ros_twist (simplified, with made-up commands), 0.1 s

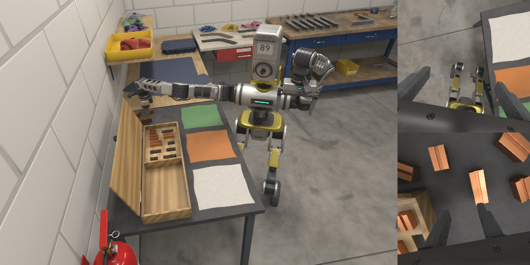R 170 -680 910, 0 0 -100, -87 -49 0, 46. L 444 138 1227, 0 0 -100, 0 -100 0, 110. Base. Camera 1338 53 1793, -74 -26 -62, -29 96 -5

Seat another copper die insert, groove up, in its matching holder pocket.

right_twist: {linear: {x: -0.061, y: -0.098, z: -0.095}, angular: {x: 0.00, y: 0.00, z: 0.00}}
right_gripper: {position: 0.046}
left_twist: {linear: {x: 0.000, y: 0.000, z: 0.000}, angular: {x: 0.00, y: 0.00, z: 0.00}}
left_gripper: {position: 0.110}
cmd_vel: {linear: {x: 0.000, y: 0.000}, angular: {z: 0.00}}
